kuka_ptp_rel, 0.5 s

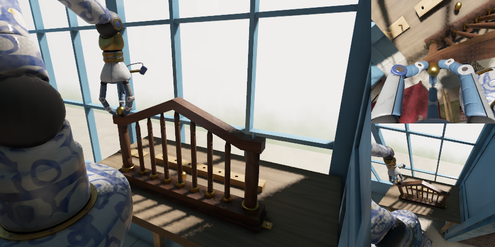R joints -76 30 -61 112 31 57 150, 421 191 252, -1 0 -100, -86 -51 1, 24, tips 0 -20 146, 19 10 147, -17 10 146. Torso joints 571. Base. Camera -115 -400 473, 79 51 -34, 53 -85 -4

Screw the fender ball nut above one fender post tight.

PTP_REL {A1 10.44, A2 -6.09, A3 14.73, A4 0.04, A5 -9.88, A6 -3.39, A7 -50.12}
GRIP(31.3)
SET_thumb({thumb_x 0.0, thumb_y -3.2, thumb_z 0.8})
SET_index({index_x 1.5, index_y 1.6, index_z -0.4})
SET_middle({middle_x -1.6, middle_y 1.2, middle_z -0.1})
